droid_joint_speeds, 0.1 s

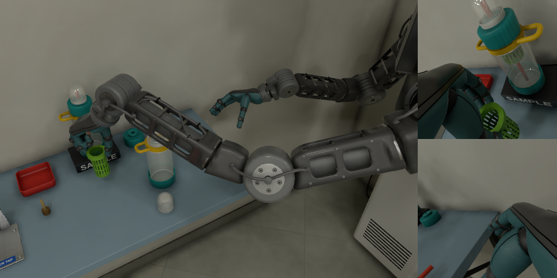R joints 14 22 -36 112 9 -48 87, 555 -14 23, 29 76 -58, 94 -35 0, 96, tips 15 -12 123, 21 106 124, 4 106 125, -13 107 122. L joints 62 24 -22 54 26 -74 10, 764 372 124, 1 1 -100, -99 -14 -1, 43, tips 15 -16 124, 24 -74 125, 7 -75 125, -10 -42 56. Torso joints 258. Base. Camera 231 874 727, 31 -70 -65, -92 -40 0

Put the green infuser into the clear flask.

[0.00, 0.00, 0.00, 0.00, 0.00, 0.00, 0.00, 0.00, 0.000, 0.000, 0.000, 0.000, 0.000, 0.000, 0.000, 0.000, 0.000, 0.000, 0.000, 0.000, 0.21, 0.06, 0.06, 0.24, 0.18, -0.41, -0.24, 0.71, 0.000, 0.000, 0.000, 0.000, 0.000, 0.000, 0.000, 0.000, 0.000, 0.000, 0.000, 0.000, 0.000, 0.000, 0.000, 0.00]
